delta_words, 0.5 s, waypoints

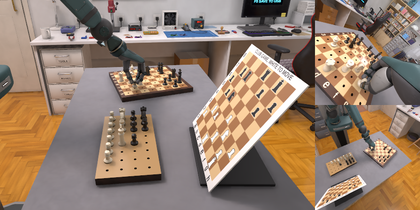R -90 367 919, 0 100 0, 91 0 41, 6, tips 15 36 124, 24 58 125, 7 56 125. Camera 1274, 0 46 89, 100 0 0

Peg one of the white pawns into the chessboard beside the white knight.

R down 4 close 6t501503500i500498499m499498499
